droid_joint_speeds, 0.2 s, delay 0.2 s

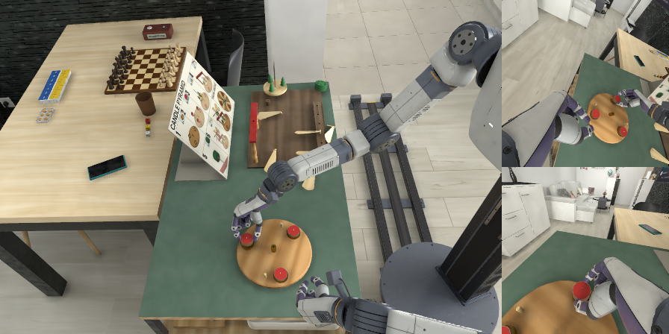R joints 27 13 -11 64 21 -42 40, 703 -221 50, 24 47 -85, 89 -45 0, 20, tips 16 23 124, 15 70 125, 6 45 63, -10 43 56, -22 42 50. L joints 77 34 -101 78 109 -28 53, 621 37 194, -28 -77 -57, -91 3 41, 0, tips 15 -37 124, 16 -57 126, 6 -44 74, -10 -40 66, -22 -39 59. Torso joints 799. Base. Camera 810 367 1084, -16 -62 -77, -94 34 -9

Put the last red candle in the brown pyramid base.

[0.01, -0.01, -0.01, -0.11, 0.02, 0.10, -0.04, 0.95, 0.000, 0.000, 0.000, 0.000, 0.000, 0.000, 0.000, 0.000, 0.000, 0.000, 0.000, 0.000, 0.000, 0.000, 0.000, 0.00, 0.00, 0.00, 0.00, 0.00, 0.00, 0.00, 1.00, 0.000, 0.000, 0.000, 0.000, 0.000, 0.000, 0.000, 0.000, 0.000, 0.000, 0.000, 0.000, 0.000, 0.000, 0.000, 0.000, 0.000, 0.000, 0.00]
